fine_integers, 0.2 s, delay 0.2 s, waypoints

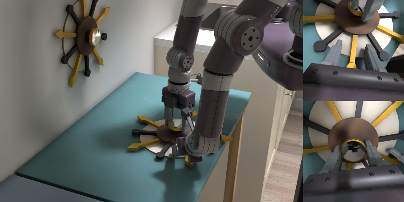R 374 27 868, 0 0 -100, -73 68 0, 56. L 357 132 844, 14 -76 -63, -98 -18 0, 54. Base. Camera 482 1223 1550, -2 -89 -45, -100 2 1
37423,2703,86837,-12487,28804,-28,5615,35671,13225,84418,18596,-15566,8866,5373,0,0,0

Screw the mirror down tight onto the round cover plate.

37497,2781,86833,-5149,30982,-45,4622,35578,13137,83774,18693,-15795,8606,5373,10,-13,3
